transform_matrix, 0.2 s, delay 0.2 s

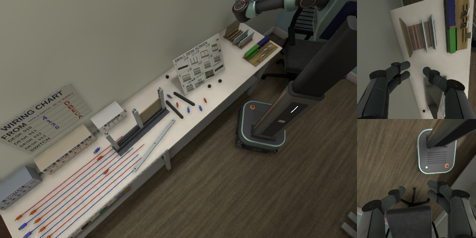R 131 -256 84, -5 4 -100, 2 100 4, 45, tips 0 -31 145, 12 30 146, -12 30 146. L 449 494 331, 3 2 -100, -76 -65 -4, 26, tips 0 22 146, 12 -21 147, -12 -21 147. Base. Camera -987 624 1271, 43 10 -90, 22 -98 0
right matrix: -0.998 0.019 -0.052 0.131 0.017 0.999 0.042 -0.256 0.052 0.041 -0.998 0.084; gripper: 0.045; thumb: 0.000 -0.031 0.145; index: 0.012 0.030 0.146; middle: -0.012 0.030 0.146
left matrix: 0.649 -0.760 0.029 0.449 -0.761 -0.648 0.025 0.494 0.000 -0.038 -0.999 0.331; gripper: 0.026; thumb: 0.000 0.022 0.146; index: 0.012 -0.021 0.147; middle: -0.012 -0.021 0.147
base: 0.000 0.000 0.000

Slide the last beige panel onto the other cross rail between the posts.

right matrix: -0.998 0.019 -0.051 0.130 0.017 0.999 0.041 -0.256 0.052 0.040 -0.998 0.084; thumb: 0.000 -0.032 0.145; index: 0.012 0.031 0.146; middle: -0.012 0.031 0.146
left matrix: 0.649 -0.760 0.031 0.449 -0.761 -0.649 0.023 0.494 0.002 -0.039 -0.999 0.331; index: 0.012 -0.020 0.147
base: 0.003 -0.002 -0.065
